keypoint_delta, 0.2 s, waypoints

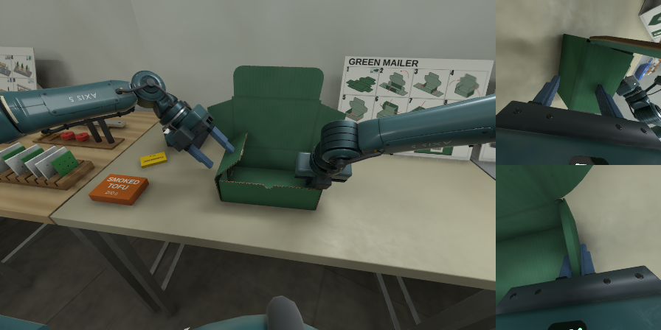R 169 356 384, 7 87 49, 99 0 -14, 9. L -74 288 402, 65 75 -8, 75 -66 -10, 68. Base. Head 9 38. Camera 380, 0 62 79, 100 0 0

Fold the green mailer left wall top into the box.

R500514503507498501498498501 L526498498487519503486504503 B500500500
